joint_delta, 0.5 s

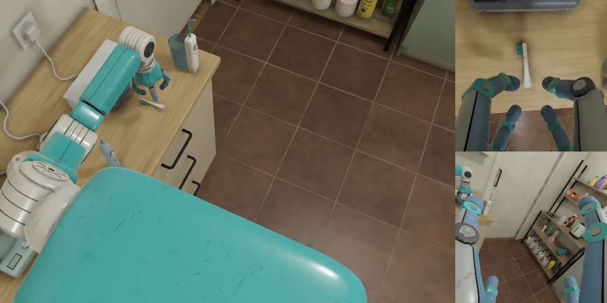R joints -4 45 37 120 116 -67 67, 381 -384 1286, 63 77 -7, 73 -62 -29, 126, tips 0 -73 123, 72 0 123, 0 72 123, -72 0 123. L joints 29 31 -6 70 31 -93 -133, 509 424 909, 8 2 -100, 72 69 7, 38, tips 0 26 123, 26 0 123, 0 -25 123, -26 0 123. Torso joints 608. Camera -53 -82 1952, 40 19 -89, 43 -91 0

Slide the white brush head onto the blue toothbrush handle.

R500500500499501499499500 L543480495370504531497501t500499500i501500500m500500500r499500500
